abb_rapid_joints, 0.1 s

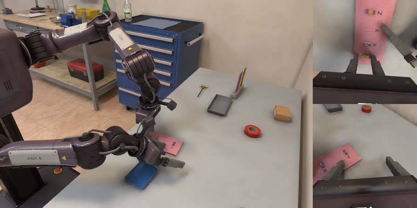R joints 54 -17 -27 44 -33 -37 6, 698 217 831, 50 65 -57, 85 -50 17, 109. L joints 112 37 -123 78 -75 21 135, 570 280 825, 0 0 -100, 11 -99 0, 32. Torso joints 581. Camera 903 -218 1346, -43 72 -55, 85 52 1
T_ROB_R: MoveAbsJ [54.1,-16.8,-27.0,44.0,-33.5,-36.8,6.3], vmax, fine, tool0;
T_ROB_R: g_MoveTo 109.4;
T_ROB_L: MoveAbsJ [112.4,37.4,-122.7,78.1,-75.2,20.7,135.0], vmax, fine, tool0;
T_ROB_L: g_MoveTo 32.1;
Set_torso [581.3];

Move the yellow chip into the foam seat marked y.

T_ROB_R: MoveAbsJ [54.1,-16.9,-27.7,43.4,-32.9,-36.7,5.8], vmax, fine, tool0;
T_ROB_R: g_MoveTo 110.0;
T_ROB_L: MoveAbsJ [112.1,37.0,-122.8,77.6,-74.9,20.9,134.4], vmax, fine, tool0;
